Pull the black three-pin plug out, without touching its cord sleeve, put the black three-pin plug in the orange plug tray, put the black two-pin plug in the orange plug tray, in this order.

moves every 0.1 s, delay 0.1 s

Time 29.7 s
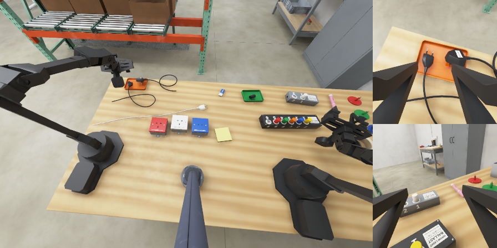C560 R667619337547508588588499453066 L413629411490580559599503513041

done
